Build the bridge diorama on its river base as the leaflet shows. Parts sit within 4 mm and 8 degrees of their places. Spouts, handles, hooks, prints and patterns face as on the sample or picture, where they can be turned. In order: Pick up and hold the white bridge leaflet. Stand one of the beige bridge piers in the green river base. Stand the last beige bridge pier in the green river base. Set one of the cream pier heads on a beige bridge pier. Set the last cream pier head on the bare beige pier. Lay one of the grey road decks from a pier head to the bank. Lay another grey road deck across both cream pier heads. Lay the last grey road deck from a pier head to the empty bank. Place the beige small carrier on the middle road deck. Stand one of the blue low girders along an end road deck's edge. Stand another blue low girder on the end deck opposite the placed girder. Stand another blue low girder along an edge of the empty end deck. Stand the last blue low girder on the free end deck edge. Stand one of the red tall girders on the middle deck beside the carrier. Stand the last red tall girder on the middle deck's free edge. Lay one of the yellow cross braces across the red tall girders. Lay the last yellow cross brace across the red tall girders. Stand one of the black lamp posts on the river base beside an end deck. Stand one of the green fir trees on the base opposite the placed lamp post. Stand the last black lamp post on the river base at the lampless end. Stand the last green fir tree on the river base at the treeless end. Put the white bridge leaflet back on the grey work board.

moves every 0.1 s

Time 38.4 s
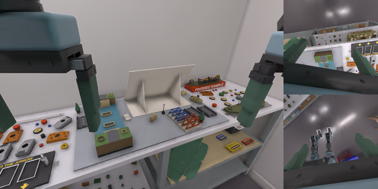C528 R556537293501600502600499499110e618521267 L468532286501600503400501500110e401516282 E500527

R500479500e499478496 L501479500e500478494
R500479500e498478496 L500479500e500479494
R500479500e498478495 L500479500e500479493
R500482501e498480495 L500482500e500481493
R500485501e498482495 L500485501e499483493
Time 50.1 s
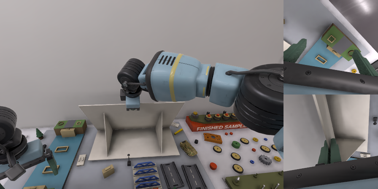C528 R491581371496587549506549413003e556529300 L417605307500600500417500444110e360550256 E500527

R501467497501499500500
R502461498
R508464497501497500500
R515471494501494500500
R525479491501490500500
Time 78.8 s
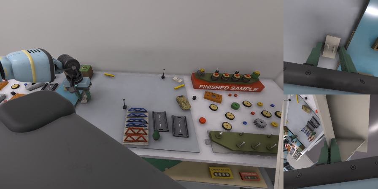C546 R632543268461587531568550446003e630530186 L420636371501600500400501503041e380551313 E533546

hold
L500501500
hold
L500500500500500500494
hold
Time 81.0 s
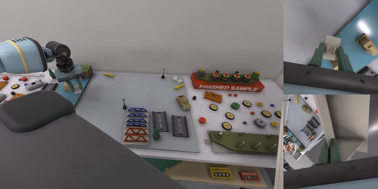C546 R632543268461587531568550446003e630530186 L411623377500600500411500455030e378549311 E533546

L488497508500481500500
L488496507499482500500
L488496507499482500500
L489496508500481500500
L489496508500481500500
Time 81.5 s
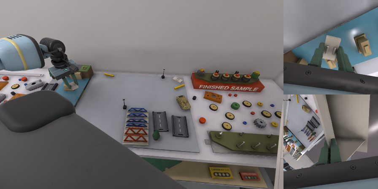C546 R632543268461587531568550446003e630530186 L404621381501600500433500426030e378549311 E533546

L489496508500481501500
L488497508500481501500
L488497508500482500500
L489496508500482500500
L489496508500481500500
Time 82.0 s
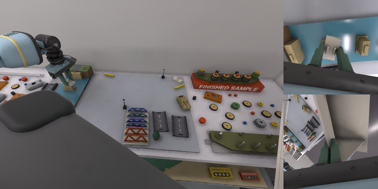C546 R632543268461587531568550446003e630530186 L398619385500600500464500407030e379550312 E533546

L488497508500481500500
L489500507500483500500
L491503506500485500500
L493506505500489500500
L496508503500493500500
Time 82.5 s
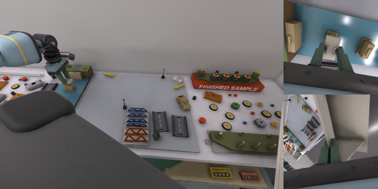C546 R632543268461587531568550446003e630530186 L393620389501600500491500400030e381550314 E533546

L498506501
hold
hold
L499503499501501501500
L499506498501501502500
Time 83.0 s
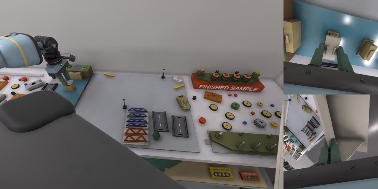C546 R632543268461587531568550446003e630530186 L393622388499600501492501400030e381551314 E533546

L499507498501500501500
L500508499
L500509499
L499509500
hold
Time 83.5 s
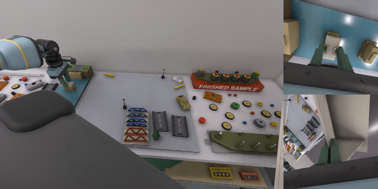C546 R632543268461587531568550446003e630530187 L392625389499600502492502400030e381551315 E533546

hold
hold
hold
L500504500
L500501500499500500511
L500500500
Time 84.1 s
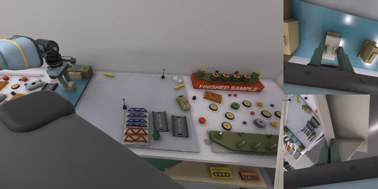C546 R632543268461587531568550446003e630530186 L392625388499600501492501400039e381551314 E533546

L500499500
hold
L500498500
L500493500
L500487500
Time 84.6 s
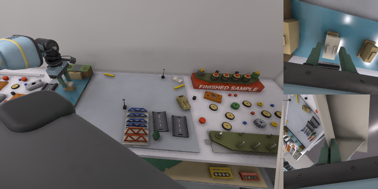C546 R632543268461587531568550446003e630530186 L393623388499600501492501400041e381551314 E533546

L501484500
L505484501500499500500
L517488505500495498500
L530494509500491497529
L541499512500487496500e515500516
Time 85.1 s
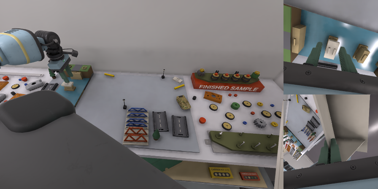C546 R632543268461587531568550446003e630530186 L400616390502600501499501400043e383550316 E533546

L547502514500485495500
L550503515500484494500
L549506514500484494500
L549505514501485494500
L549504514502485495500
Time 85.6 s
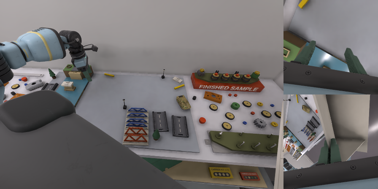C546 R632543268461587531568550446003e630530186 L427619398512599504529500404070e394552325 E533546

L546504514502485495500
L541504513502487495500
L530503509501490497500
L519502506501494498500
L509500503
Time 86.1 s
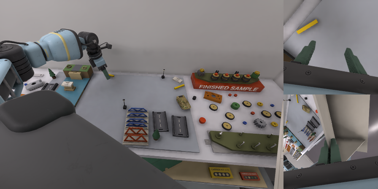C546 R632543268461587531568550446003e630530186 L446621404517598510549500413070e403555331 E533546

hold
hold
hold
hold
L499501500500499500500 B500500499
B500500490
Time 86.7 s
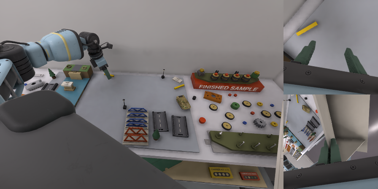C546 R632543268461587531568550446003e630530187 L447621405517598511550501413070e403555331 E533546

L500500500500500500500 B500500474
B500500456
B500500444
B500500439
B500500442
